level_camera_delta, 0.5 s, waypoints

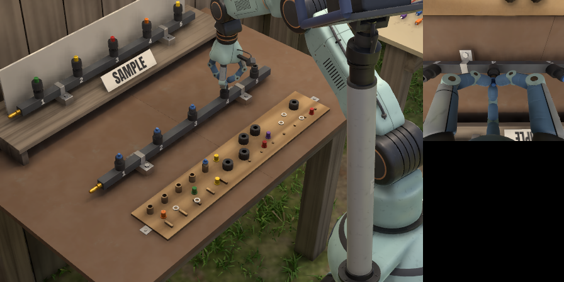R 60 1213 1668, 0 100 0, -95 0 -32, 10, tips 0 -13 132, 12 6 132, -12 6 132. Base. Camera 2109, 1 65 76, 100 -2 0

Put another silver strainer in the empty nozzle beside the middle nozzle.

R500510500500500500496t500501499i499499499m501500499 B500500500
